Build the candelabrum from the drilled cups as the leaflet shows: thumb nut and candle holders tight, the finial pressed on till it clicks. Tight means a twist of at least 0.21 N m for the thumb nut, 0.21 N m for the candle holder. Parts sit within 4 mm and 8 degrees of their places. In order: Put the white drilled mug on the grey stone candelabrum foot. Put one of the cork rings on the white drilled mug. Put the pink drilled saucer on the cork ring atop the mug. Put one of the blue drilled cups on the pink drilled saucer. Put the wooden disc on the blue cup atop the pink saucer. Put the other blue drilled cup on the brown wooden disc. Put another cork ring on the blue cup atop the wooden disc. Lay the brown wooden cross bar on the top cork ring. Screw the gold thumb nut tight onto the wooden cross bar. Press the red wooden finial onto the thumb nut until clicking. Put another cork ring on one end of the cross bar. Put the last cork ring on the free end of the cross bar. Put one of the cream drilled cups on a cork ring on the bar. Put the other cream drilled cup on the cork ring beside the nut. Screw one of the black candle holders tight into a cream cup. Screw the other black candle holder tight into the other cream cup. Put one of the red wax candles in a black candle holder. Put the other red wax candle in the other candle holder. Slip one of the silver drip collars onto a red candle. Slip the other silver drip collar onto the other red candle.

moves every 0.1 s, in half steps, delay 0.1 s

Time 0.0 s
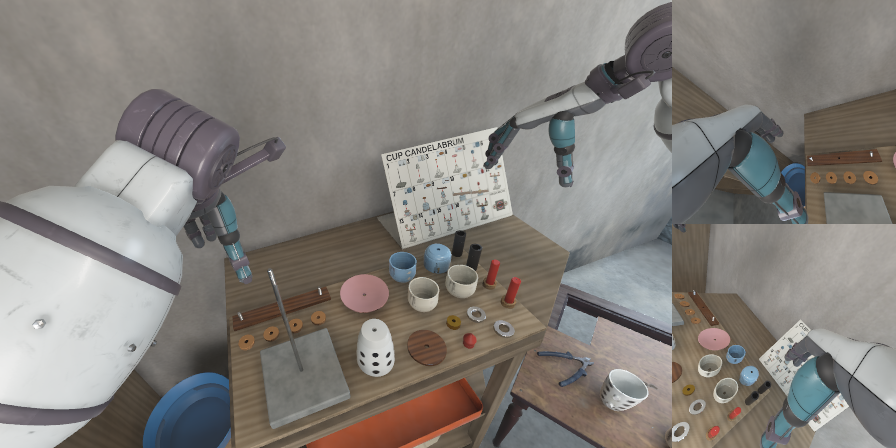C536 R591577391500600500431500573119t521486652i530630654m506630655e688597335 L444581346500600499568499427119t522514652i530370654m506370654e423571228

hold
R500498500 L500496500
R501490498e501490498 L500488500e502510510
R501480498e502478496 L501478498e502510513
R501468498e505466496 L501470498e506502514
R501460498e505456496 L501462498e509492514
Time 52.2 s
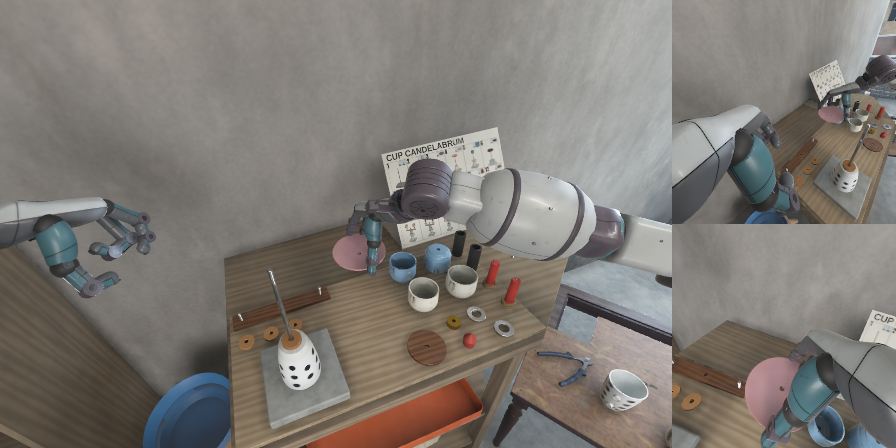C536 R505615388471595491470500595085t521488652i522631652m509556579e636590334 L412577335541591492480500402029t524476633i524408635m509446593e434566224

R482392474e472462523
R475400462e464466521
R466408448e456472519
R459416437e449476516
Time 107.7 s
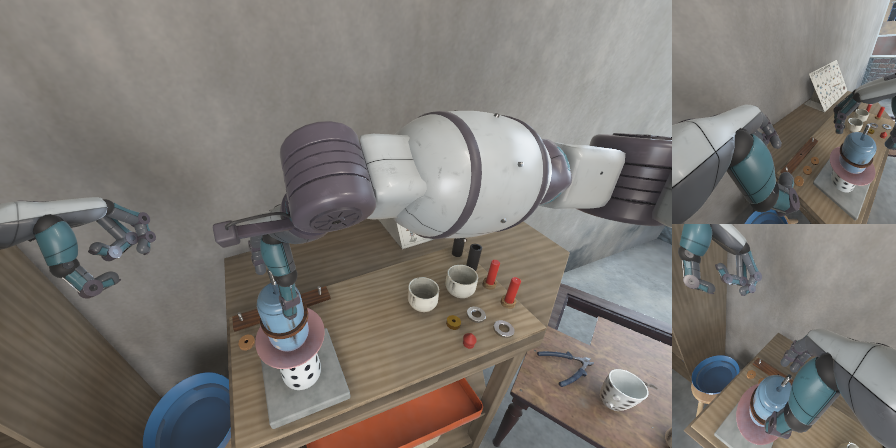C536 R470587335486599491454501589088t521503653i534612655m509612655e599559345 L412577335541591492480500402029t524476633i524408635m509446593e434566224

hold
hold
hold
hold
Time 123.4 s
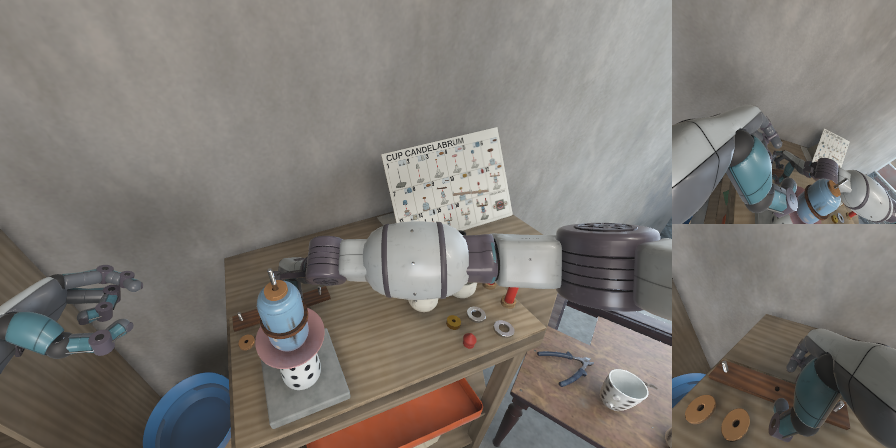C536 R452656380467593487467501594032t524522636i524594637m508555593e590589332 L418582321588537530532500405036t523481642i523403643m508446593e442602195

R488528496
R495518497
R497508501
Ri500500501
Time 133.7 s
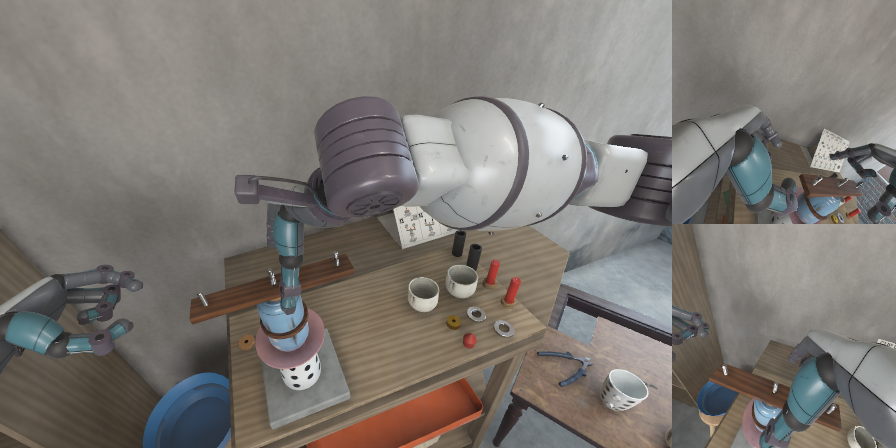C536 R472579335467594490469499595085t522486652i521629653m509554593e605561346 L418582321588537530532500405036t523481642i523403643m508446593e442602195

hold
hold
R515500506502492501500t500502501i500498501 L513504500
R535500512504482500500t500505502i500495501 L530510500
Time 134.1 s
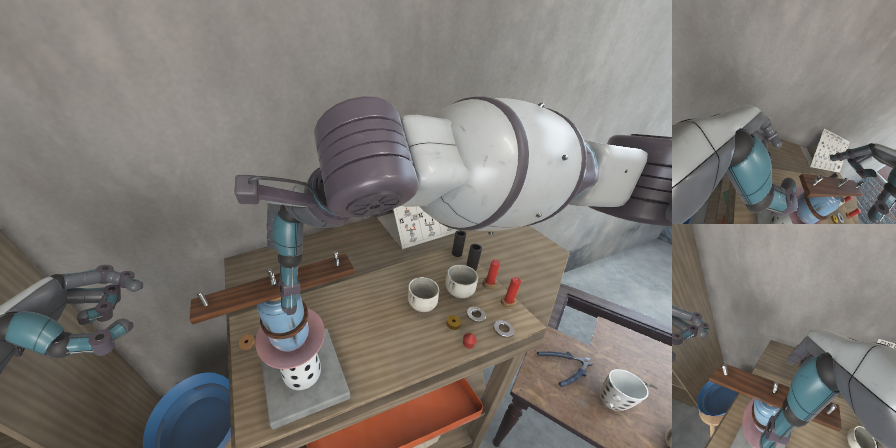C536 R473579335467594490467499594083t522487652i522626654m509554593e607561346 L418582321588537530532500405036t523481642i523403643m508446593e442603194

R558500522504472500500t500508501i500492500 L552518500500498500500
R572498527507464499500t500510501i500490500e606490509 L567522502
R580498529507460499500t500512501i500490500e617484506 L571524504
R580498529507460499500t500509500i500490500 L563524504
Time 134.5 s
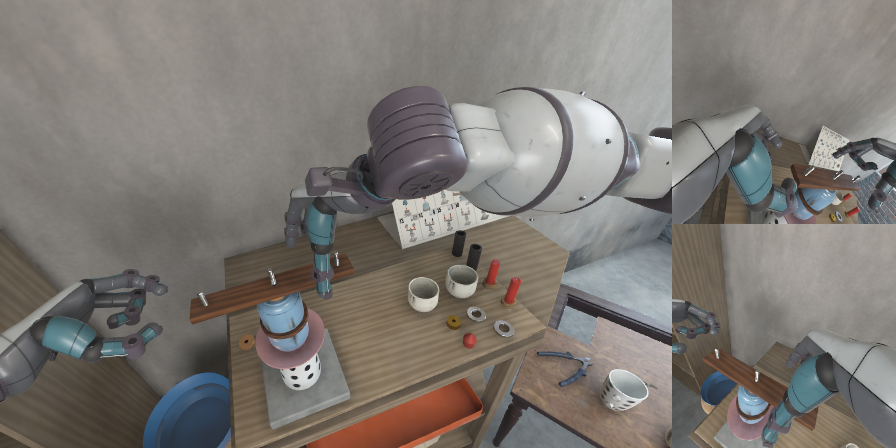C536 R486579339471595488446494584066t522497654i522614655m509554593e626559348 L431586321588538530533500406036t523481642i523403643m508446593e446609190

R580498529507460499500i500489500 L553522508500500500500
R578500528507460499500t500501498i500489500 L543520509e512516490
R578500528505460498500t500504499i500489500 L535514512
R579500531505460498500t500508500i500489500 L527512510
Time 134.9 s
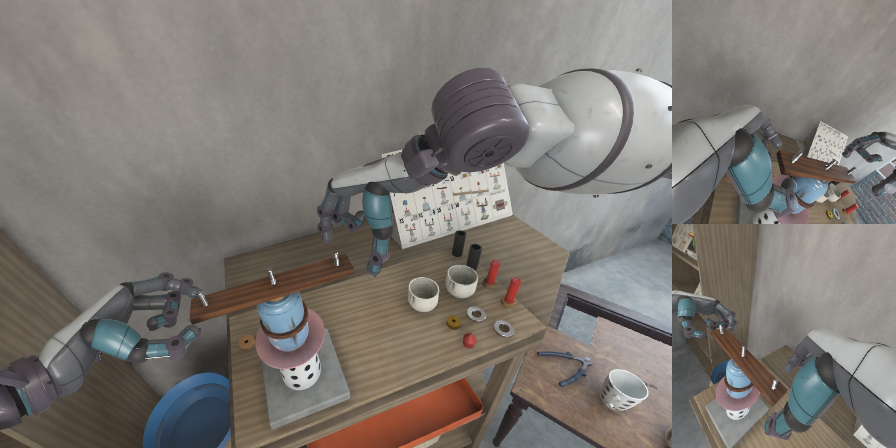C536 R500579344475596486428491569055t522503653i522602655m509554593e643557346 L439590323587538530533500406036t523481642i523403643m508446593e449613188

R579498531504460500500t500510500i500495500 L517508507
R579498531504460500500t499511500i500495500
R578500528507460499500t499512500i500497500
R578500528507460499500t500511500i500497500e569478478
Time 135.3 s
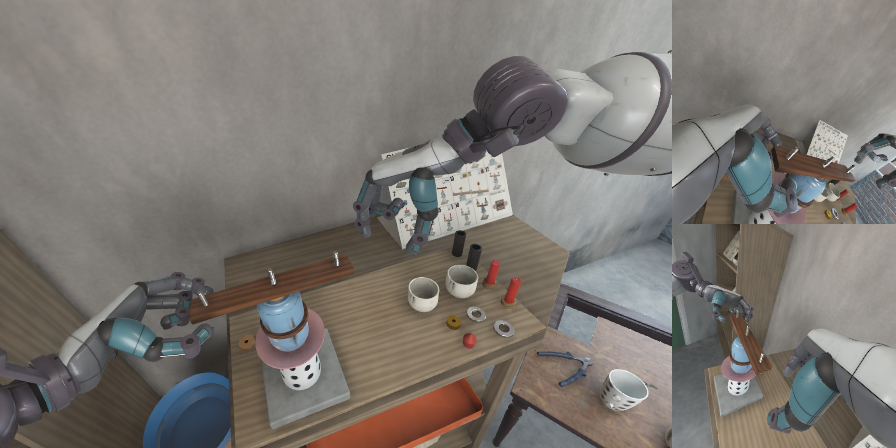C536 R517578349479596484412489545039t521514653i522594655m509554593e661554342 L442591324588538530533500406036t523481642i523403643m508446593e450614188

R577500530505460498500t500501500i500497500m500500499
R577500530505460498500t501504500i501492499m500500497
R574506528505458498500t500501500i500499500m499500500
R572510527506458497500t500505500i500502500m500500501
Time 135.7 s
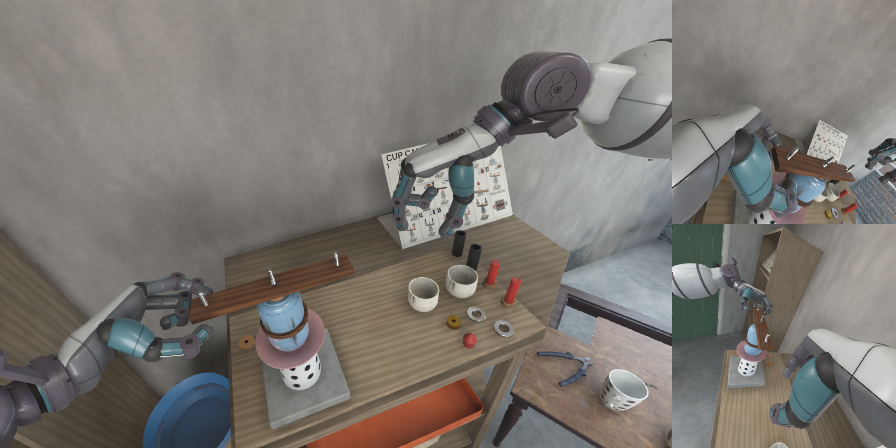C536 R533578355484597484403487518030t521521653i522588654m509554591e674551337 L442591324588537530533500406036t523481642i523403643m508446593e450614188

R566518524506460497500
R559526520506460497500
R550538517506460497500
R542548515506460497500
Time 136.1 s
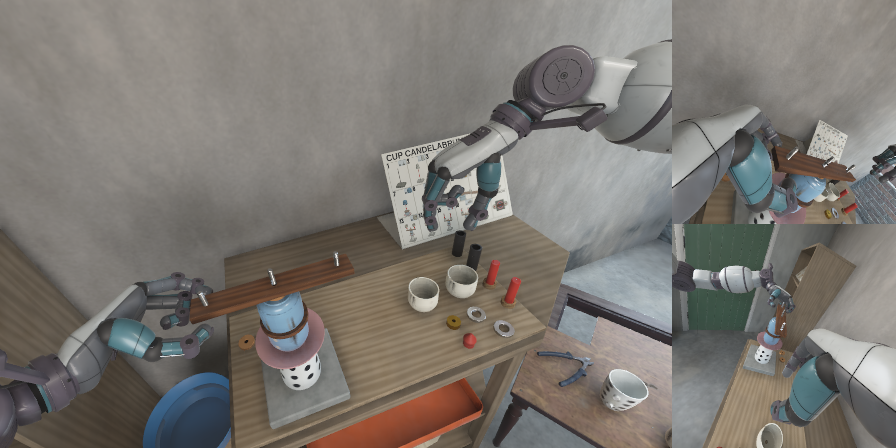C536 R547583359490599486402488486028t521525653i522591655m509554593e680552334 L442591324588538530533500406036t523481642i523403643m508446593e450614188

R532560512506460497500
R525570509506458497500e484520505
R515582506508460498500e476524507
R508592502508460498500e468530508
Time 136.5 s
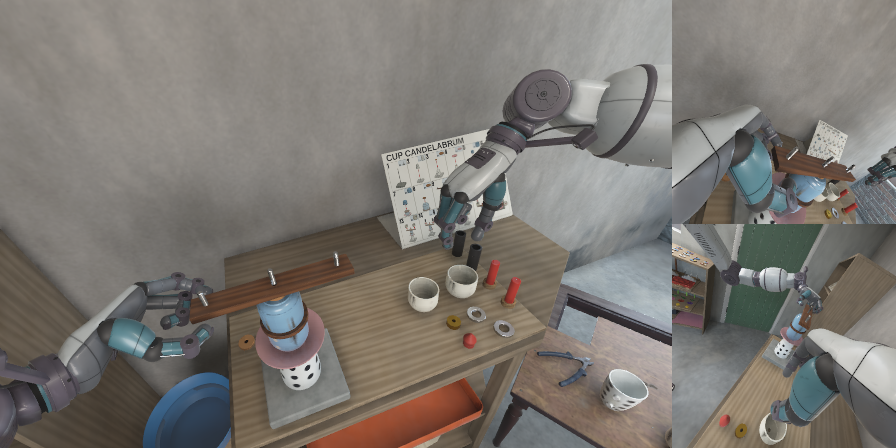C536 R553595361494599489408490462028t521525653i522591655m509554593e679555334 L442591324588538530533500406036t523481642i523403643m508446593e450614188

R501600498508460498500e462538507
R498602499508460498500e460540508
R498606499508462498500e457542509
R498606499508462498500e458540507
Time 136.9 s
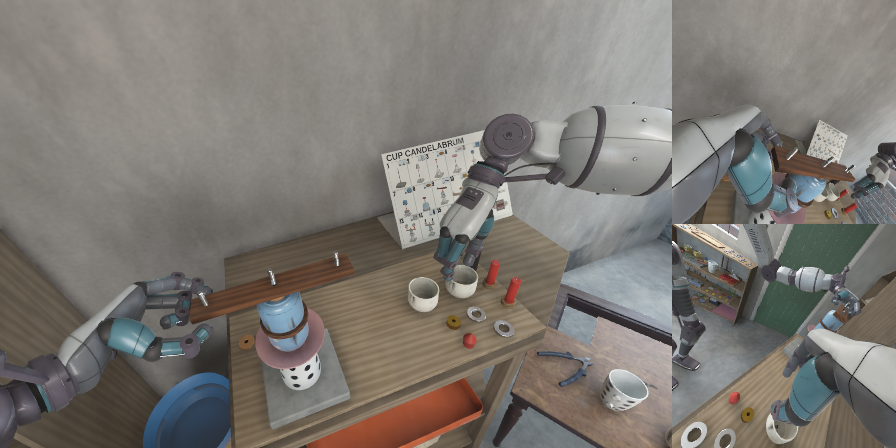C536 R553615362497600493422494437028t521525653i522592655m509554593e672562336 L442591324588538530533500406036t523481642i523403643m508446593e450614188

R499602497508460498500e456538506
R499594497508462498500e454536505
R501580498505470498500e464530504
R500554500505480498500
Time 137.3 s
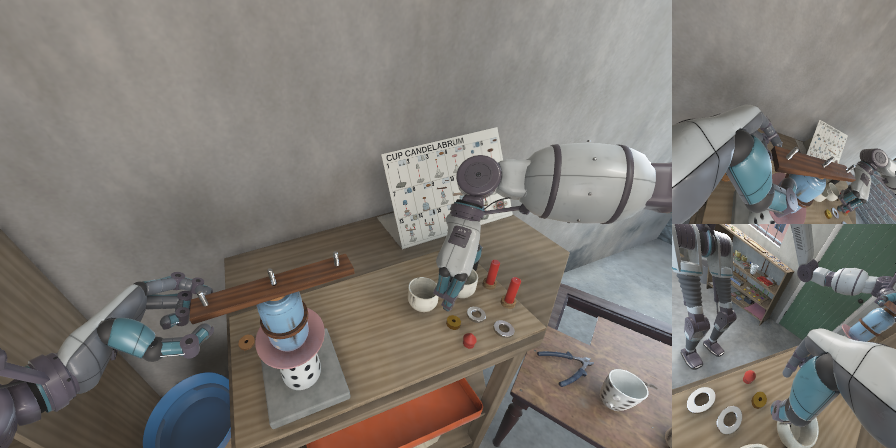C536 R553636361499600498442498419028t521525653i522592655m509554593e663570337 L442591324588538530533500406036t523481642i523403643m508446593e450614188

R500524500
R501508498501496498500
hold
R500500500500500500500
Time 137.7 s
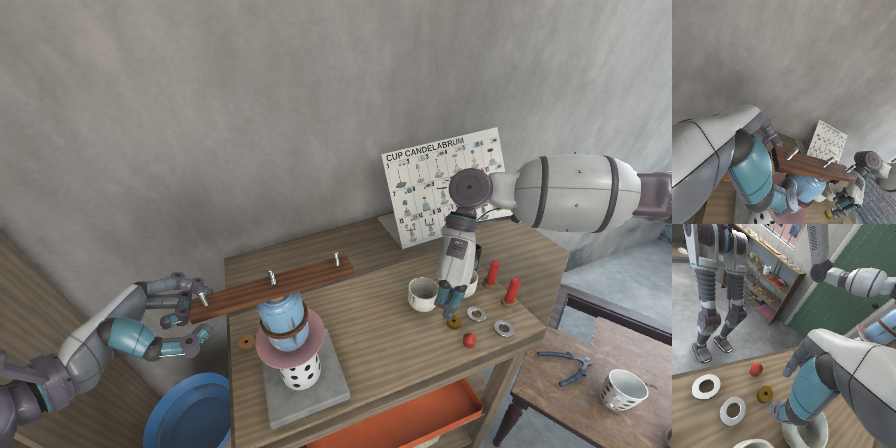C536 R553641362500600499447499415028t521525653i522592655m509554593e660573337 L442591324588538530533500406036t523481642i523403643m508446593e450614188

hold
hold
R504512497 Lt501497494i501504494
R507524495 Lt502496492i502505492
R511542492 Lt501496493i501504493
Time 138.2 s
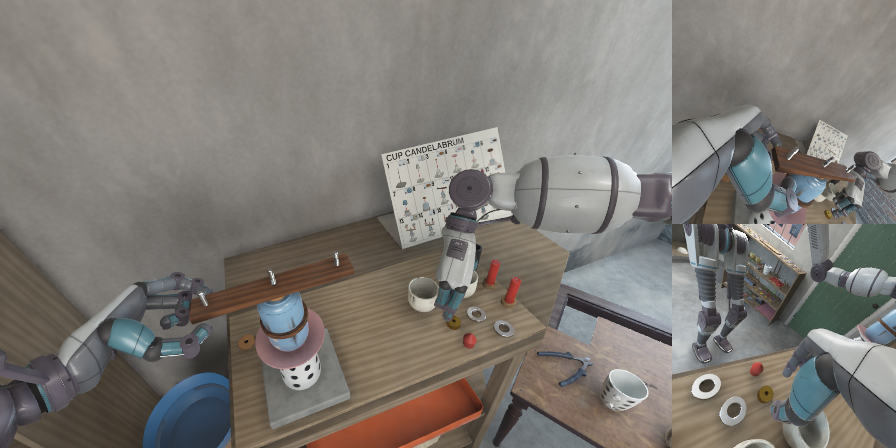C536 R553642361500600499447499415028t521525653i522592655m509554593e660573337 L442591324588538530533500406033t523479639i524405640m508446593e450614188

R511550492 Lt501496496i501504497
R508550493 Li500504500
R504540497 Lt500497500i500505500
R500528500 Lt500498500i501505500
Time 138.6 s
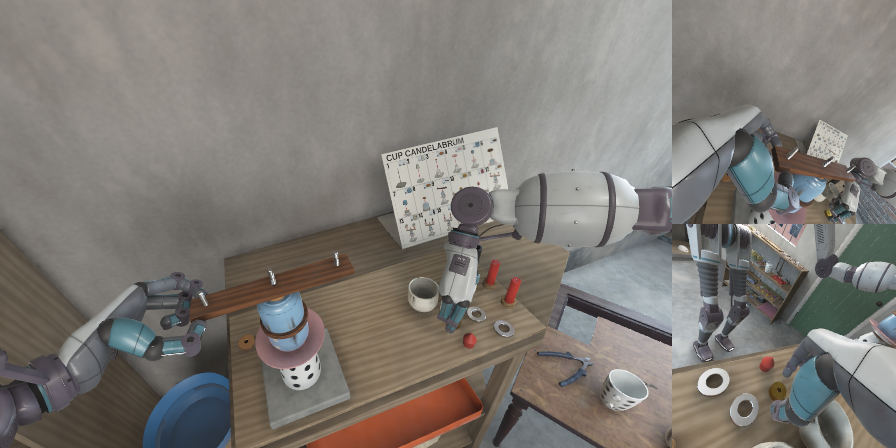C536 R555652360500600499447499415028t521525653i522592655m509554593e661576335 L442591324588538530533500406026t524474633i525411635m508446593e450614188

R500518500 Lt500497500i501505500
R500508500 Lt500496500i501505500
Lt500501500i500501500
Lt500497499i500504498m500500498
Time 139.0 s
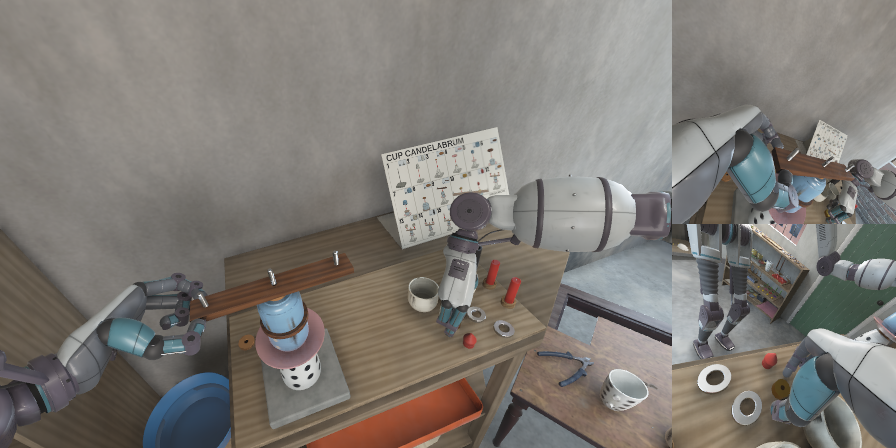C536 R555654360500600499447499415028t522525653i522591655m509554593e660578335 L442591323588538530533500406021t524472634i526415636m508446593e450614188

Lt501493498i501507497m500501496
Rt500501500i500499500 Lt501489497i502509496
R500502500t500505500i500496500 Lm500500496
R500500500 Lt501490497i502511496m500500496
Ri501496500 Lm500500496
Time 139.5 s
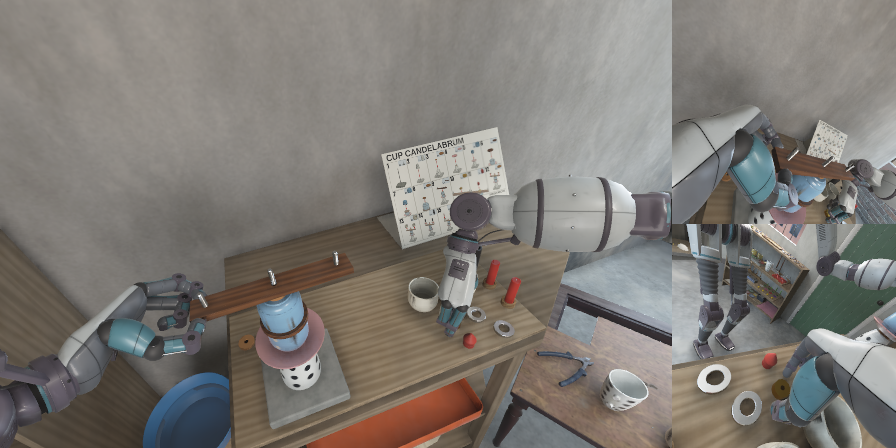C536 R555654360500600499447499415026t522526653i522590655m509554593e660578335 L442591323588537530533500406019t524470633i526416635m508446588e450614188

R502500501t500505500i501495500 Lm500500496
Lm500500496
R500500500500502500500t500504500i500496500
Rt500504500i500496500 Lm500500496
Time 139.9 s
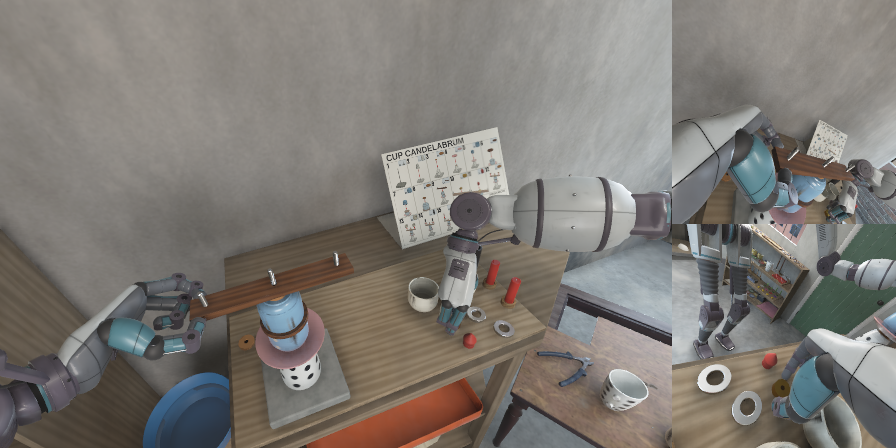C536 R555654360500600499447499415018t522531653i523585655m509554593e661578335 L442591324588538530533500406019t525470633i526415635m509446583e450614188

R500500500500500500500t499504500i500496500
Rt499505500i500496500
Rt500502500i500499500 Lm500498499
Rt501506498i501495498m500500498
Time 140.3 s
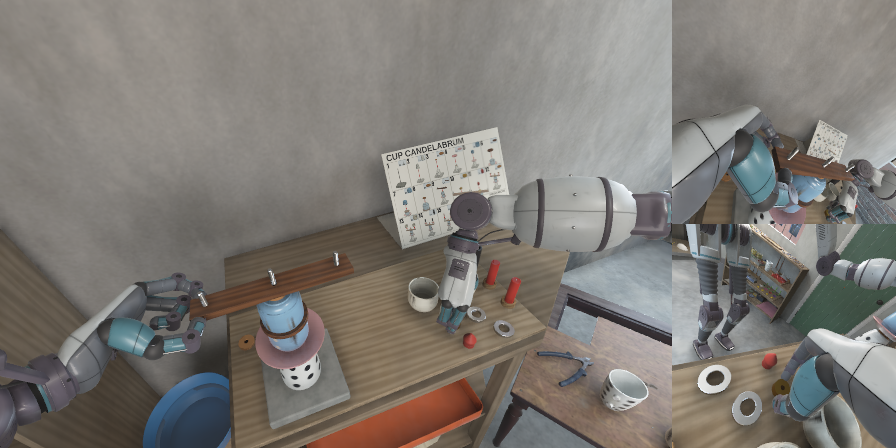C536 R555654360500600499447499415014t521533654i523582655m509554593e661578335 L442591324588538530533500406019t525470633i526415635m509446580e450614188

R500500500t501510497i501490497m500499496
R500492500t501511497i501489497
R500482500m500500496
R500470500i502489498m500500496e504482505
